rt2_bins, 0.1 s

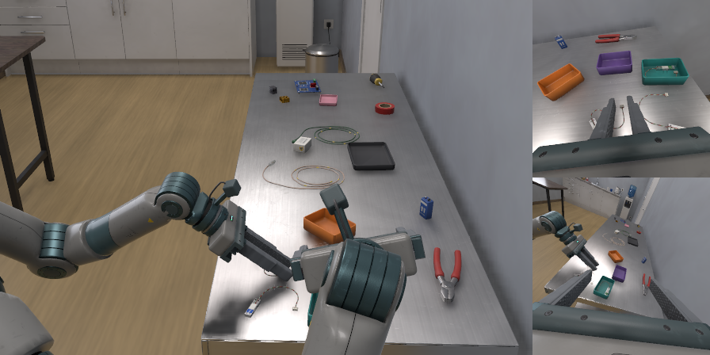R 563 -404 1091, 67 60 -43, 72 -66 21, 128. L 670 -154 868, 56 -53 -64, -68 -73 0, 26. Camera -13 -864 1576, 59 66 -46, 74 -67 -1

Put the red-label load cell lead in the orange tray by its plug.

0 128 128 128 128 128 128 0 128 128 128 128 128 128 253
